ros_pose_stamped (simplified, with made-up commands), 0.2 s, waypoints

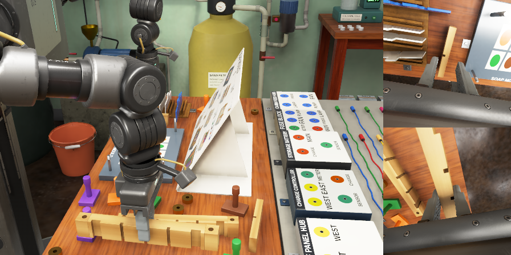R 425 -505 117, 0 -1 -100, -18 -98 1, 23. L 381 164 108, 1 0 -100, -19 -98 0, 34. Base. Camera 507 -1091 624, 1 89 -45, 100 -2 -2
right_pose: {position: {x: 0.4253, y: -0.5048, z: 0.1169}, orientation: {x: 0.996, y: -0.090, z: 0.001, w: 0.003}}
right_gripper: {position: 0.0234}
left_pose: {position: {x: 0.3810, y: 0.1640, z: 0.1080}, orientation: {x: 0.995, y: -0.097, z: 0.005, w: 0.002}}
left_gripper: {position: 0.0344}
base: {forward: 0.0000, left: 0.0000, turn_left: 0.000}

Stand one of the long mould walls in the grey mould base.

right_pose: {position: {x: 0.4201, y: -0.4792, z: 0.1166}, orientation: {x: 0.992, y: -0.129, z: 0.001, w: 0.003}}
right_gripper: {position: 0.0003}
left_pose: {position: {x: 0.3808, y: 0.1641, z: 0.1081}, orientation: {x: 0.995, y: -0.097, z: 0.005, w: 0.002}}
base: {forward: 0.0001, left: 0.0000, turn_left: 0.000}
